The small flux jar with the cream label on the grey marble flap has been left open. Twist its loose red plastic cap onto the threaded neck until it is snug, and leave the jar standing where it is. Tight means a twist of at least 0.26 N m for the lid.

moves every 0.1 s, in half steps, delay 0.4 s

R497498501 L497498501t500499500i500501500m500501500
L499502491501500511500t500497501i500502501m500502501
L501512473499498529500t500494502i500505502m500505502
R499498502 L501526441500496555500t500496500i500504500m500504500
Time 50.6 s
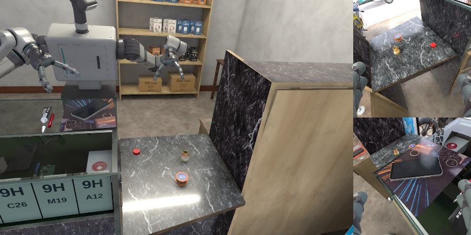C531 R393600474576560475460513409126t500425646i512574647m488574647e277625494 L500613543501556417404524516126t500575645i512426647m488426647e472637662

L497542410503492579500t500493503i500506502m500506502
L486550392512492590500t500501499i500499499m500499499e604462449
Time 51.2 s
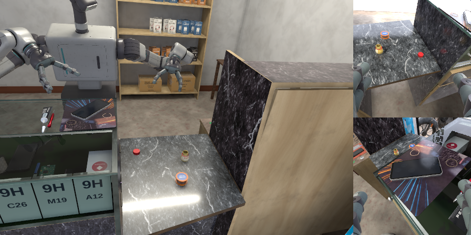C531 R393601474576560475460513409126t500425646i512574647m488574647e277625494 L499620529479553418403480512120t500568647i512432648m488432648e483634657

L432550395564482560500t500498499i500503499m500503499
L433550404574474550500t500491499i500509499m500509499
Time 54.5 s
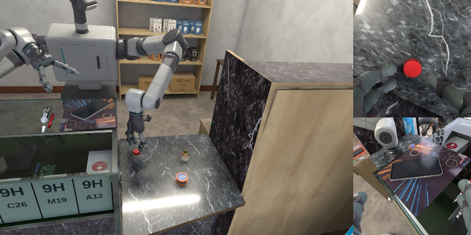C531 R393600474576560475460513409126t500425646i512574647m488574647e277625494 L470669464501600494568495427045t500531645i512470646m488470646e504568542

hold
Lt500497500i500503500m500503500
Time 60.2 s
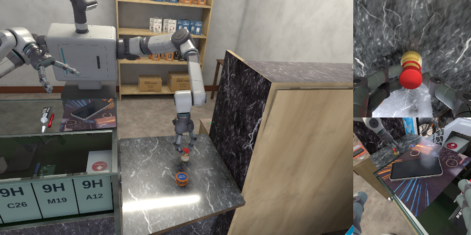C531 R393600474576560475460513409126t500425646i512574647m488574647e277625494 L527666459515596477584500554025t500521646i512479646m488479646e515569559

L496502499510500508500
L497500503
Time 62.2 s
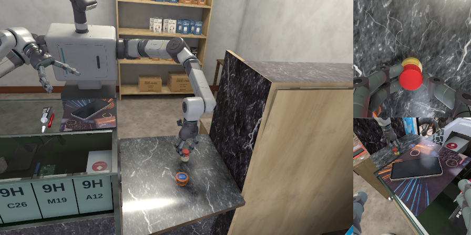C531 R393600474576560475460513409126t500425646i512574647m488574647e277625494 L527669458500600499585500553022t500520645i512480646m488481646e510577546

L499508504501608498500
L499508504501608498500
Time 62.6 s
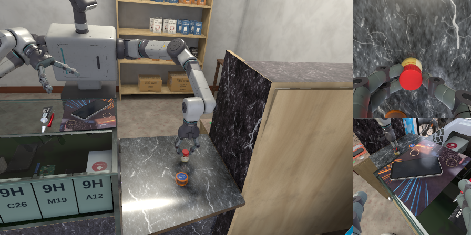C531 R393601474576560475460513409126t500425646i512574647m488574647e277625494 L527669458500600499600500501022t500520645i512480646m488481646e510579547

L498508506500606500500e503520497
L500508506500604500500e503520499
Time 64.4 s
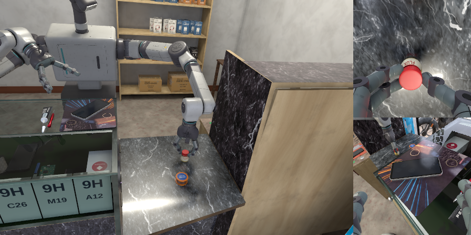C531 R393600474576560475460513409126t500425646i512574647m488574647e277625494 L526669458500600500402500522022t500520645i512480646m488481646e512582548

hold
hold
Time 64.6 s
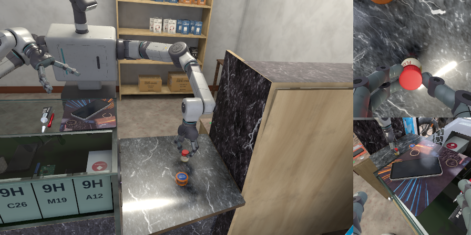C531 R393600474576560475460513409126t500425646i512574647m488574647e277625494 L526669458500600500412500547022t500520645i512480646m488481646e512583548

L501508504502500501500
hold
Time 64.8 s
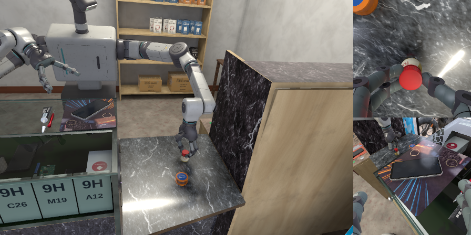C531 R393600474576560475460513409126t500425646i512574647m488574647e277625494 L527669459500600500427500568022t500520645i512480646m488481646e513584549

hold
R515498511496494494500t500501500i500499500m500499500 L500500506
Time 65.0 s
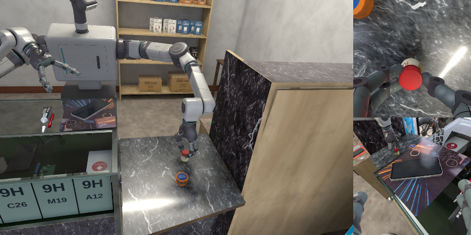C531 R393600474576560475460513409126t500425646i512574647m488574647e277625494 L527669459500600500432501573022t500520645i512480646m488481646e513584549

R535500527491488489500t500503500i500498500m500498500 L500492506
R564504547487480481500t500504501i500497501m500497501 L499476504
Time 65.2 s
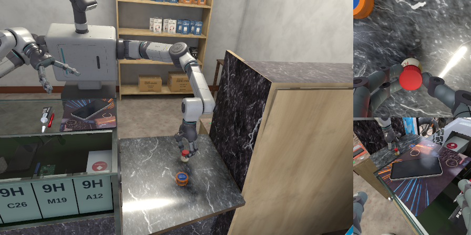C531 R393600474576560475460513409126t500425646i512574647m488574647e277625494 L527669459500600500431500573022t500520645i512480646m488481646e512584549

R587504567482474471500t500510503i500492502m500492502 L499460504
R595504581482470465500t500503500i500496500m500496500 L493452508500496500500
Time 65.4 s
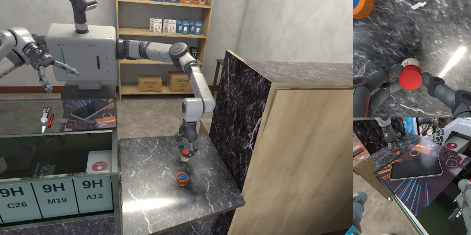C531 R393600474576560475460513409126t500425646i512574647m488574647e277625494 L527669459500600500431500573022t500520645i512480646m488481646e512584548

R595502587486470461500t500503501i500498501m500498501 L484458516501494503500
R593498593491470457500t500510502i500493502m500493502 L473468525503488503500
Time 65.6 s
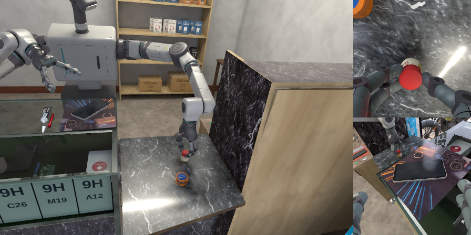C531 R397601476579556476464512407126t500426646i512573647m488573647e278627494 L527669459500600500432500573022t500520645i512480646m488481646e513583549

R593494595497474453500t500500499i500499499m500499499 L465480535505484504500
R594492597503476446500t500505498i500493498m500493498e574596555 L459484539507480504500
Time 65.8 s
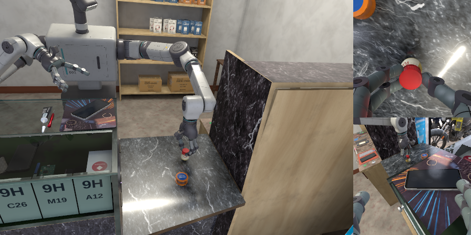C531 R403601480584550479471510405126t500428646i512571647m488571647e282632495 L527667459500600500432500573023t500520645i512480646m488480646e513582549

R594490591509482442500t500505497i500495497m500495497 L458486543506480506500
R602492579521490437500t500508499i500492499m500492499 L457488545506480506500
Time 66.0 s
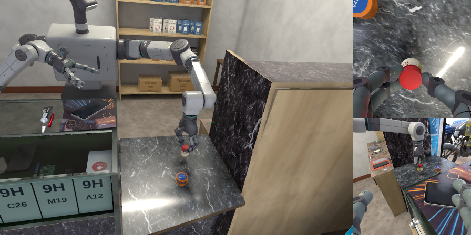C531 R416601491593535488485507401118t500432647i512567648m488567648e288638496 L526661460499600500430499571023t500520645i512480646m488480646e513579551

R607498559529502438500t500507499i500490499m500490499 L460488543507480504500
R617518535536514443500t500507500i500488500m500488500 L458488543509480505500
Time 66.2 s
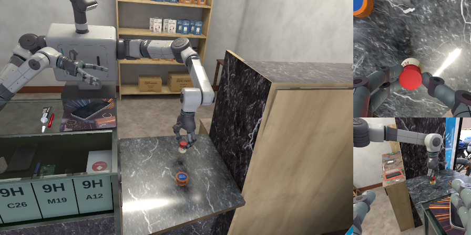C531 R423601499597524495494507400111t500437648i512565649m488565649e294646499 L523660462498600502427498568023t500520645i512480646m488480646e514578554

R620538513537524451500t500506500i500488500m500488500 L456488542509480505500e511500518
R611562497534530467500t500506500i500488500m500488500 L456488542509480505500e510504520
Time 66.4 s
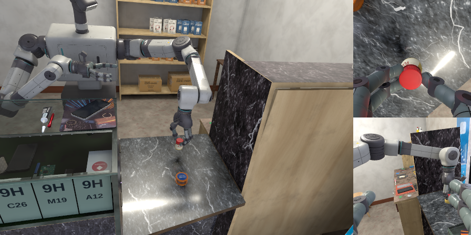C531 R436599511600499505505510401104t500439646i512560647m488560647e303656506 L518658467496600504421494562023t500520645i512480646m488480646e516576557

R594572491527530482500t500506500i500495500m500495500 L461488540507480504500
R557552494516522491500t500507500i500495500m500495500e553508550 L472490526
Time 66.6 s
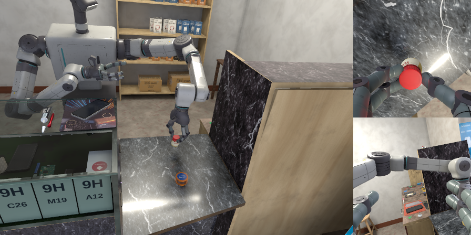C531 R444598516598483506508516402097t500443646i512557647m488557647e313665516 L515658471494600505418492557023t500520645i512480646m488480646e517575560

R520522496t500508500e521496501
Rt500502500i500494500m500494500e500492475 L496496501502500501500
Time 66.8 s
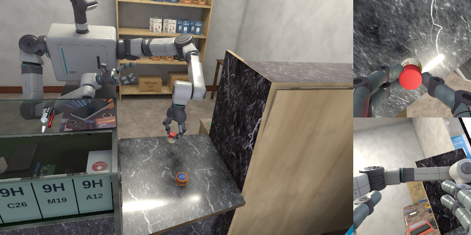C531 R460601519592460493506531405084t500447646i512548646m488548646e325671526 L509657476491599508414488549023t500520645i512480646m488480646e518575563

R495500496502500501500t500510499i500487499m500487499e498488470
R515526499504508501500t500501500i500496500m500496500e512492489 L488494511502494501500
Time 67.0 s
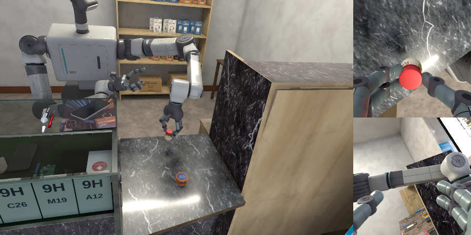C531 R470608518587455479498540408075t500451646i512542646m488542646e333674536 L506656480489599510411486543023t500520645i512480646m488480646e519575566

R544568496505522504500t500505500i500499500m500499500e536496518 L473490529506486502500
R556604496502534507500t500502500i500500501m500500501e548498533 L463488542507482504500
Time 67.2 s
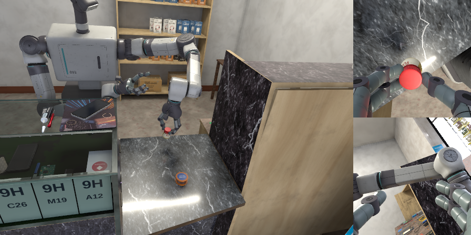C531 R473611518585454474495542409069t500455646i512541646m488541646e336673537 L504655482489599510410486541023t500520645i512480646m488480646e519575567

R546616494494536511500t500506499i500496500m500496500e544498532 L460488543507480504500
R528624491484538516500t500502500i500501500m500501500e530494517 L456486542509480503500
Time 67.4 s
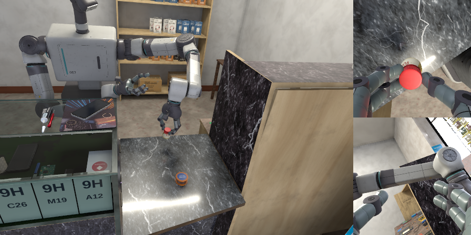C531 R472611517585455474495543410062t500457646i512537646m488537646e335673534 L504655481488599511410485541023t500520645i512480646m488480646e519575567

R506624487475538519500t500502500i500501500m500501500e520494504 L456488542509480503500
R486620480467538523500e510492489 L457486540509480503500
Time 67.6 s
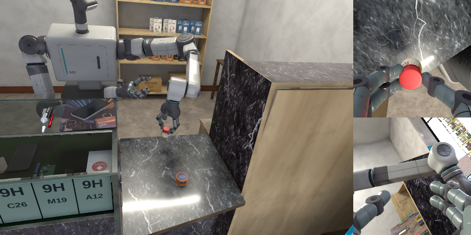C531 R477618516584456467488544411057t500460646i512534646m488534646e338672536 L502655484487598512408484536022t500520645i512480646m488480646e520575568

R469614473461538523500i500501500m500501500e502496488 L461490542509482503500
R465588471464532519500 L468488533508486503500
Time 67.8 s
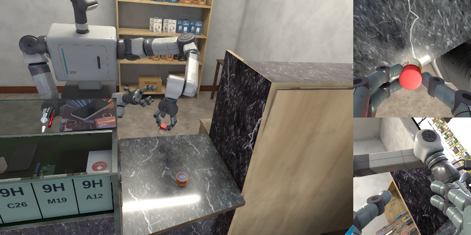C531 R482630515580458457475542413054t500462645i512534647m488534647e343672539 L498654488485598513406481530022t500520645i512480646m488480646e521575571

R470566477471524516500 L475492525506488502500
R481530487483512507500 L485494514504494501500
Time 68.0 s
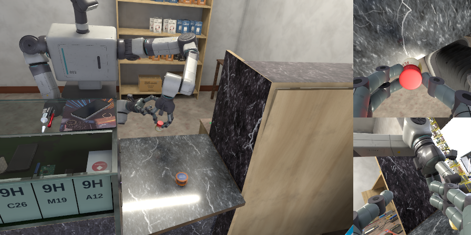C531 R484640514577459452465536413052t500464645i512533647m488533647e345671540 L494653491483597515405480524022t500520645i512480646m488480646e521575574

R489512494
L497496503
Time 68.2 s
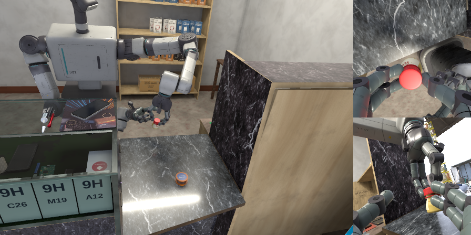C531 R482653512574459447451522415053t500464645i512534647m488534647e344671538 L490652495481597516404478517022t500520645i512480646m488480646e522575576

hold
hold
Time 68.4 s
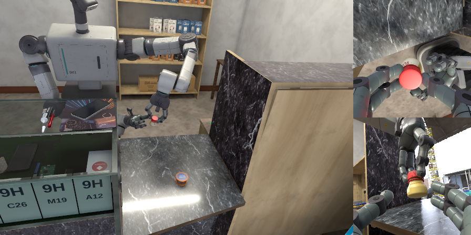C531 R478663508570456444440505420053t500464645i512535647m488535647e344671538 L487651499479596518403477510022t500520645i512480646m488480646e523575578

hold
hold
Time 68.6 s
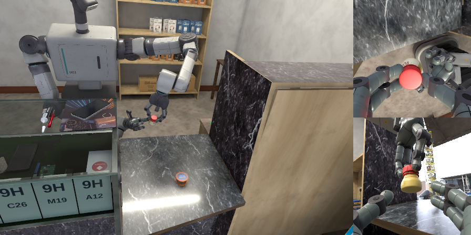C531 R477665507569455444438501422053t500464645i512535647m488535647e344671538 L486651500479596519403477509022t500520645i512480646m488480646e523575578

R497494503
R497492503
hold
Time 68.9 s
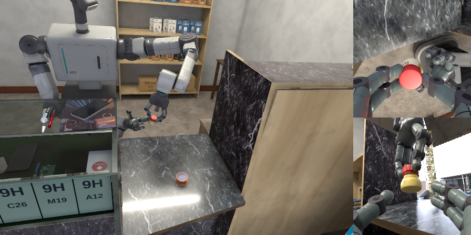C531 R477665507569455444438502422053t500464645i512535647m488535647e344671538 L486651500479596519403477509022t500520645i512480646m488480646e523576578

hold
hold
R506494496499500502500
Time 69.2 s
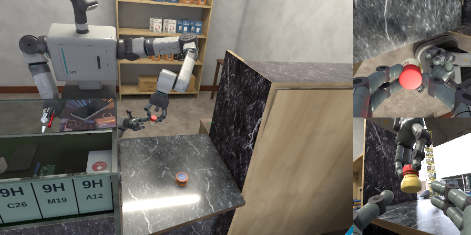C531 R477665507569455444438502422053t500464645i512535647m488535647e344671538 L486651500479596519403477509022t500520645i512480646m488480646e523576578

R512488489t500502500i500498500m500498500
R521480482t500504500i500497500m500497500
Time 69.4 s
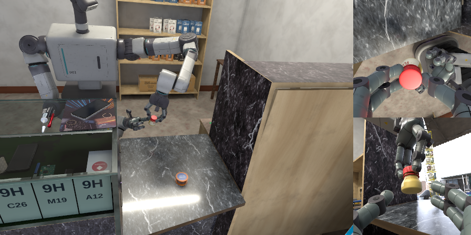C531 R476664507569455444438502422053t500464645i512535647m488535647e343671538 L486651500479596519403477509022t500520645i512480646m488480646e523576578

R524480479t500502500i500498500m500498500
R523480480t500504500i500497500m500497500
R517486487502500501500t500501500i500499500m500499500e522486486
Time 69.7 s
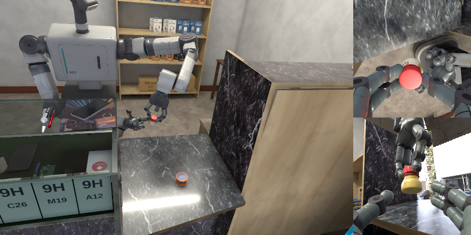C531 R476664507570455444438502422053t500464645i512535647m488535647e344671538 L486651500479596519403477509022t500520645i512480646m488480646e523576578

R508490494t500499500e515490488
Rt500499500
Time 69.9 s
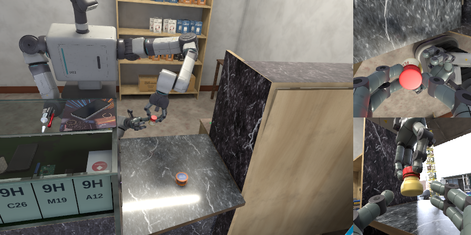C531 R479663505570455444438501422051t500466645i512534647m488534647e346670537 L486651500479596519403477509022t500520645i512480646m488480646e523576578

hold
R497496501t500503500i500497500m500497500
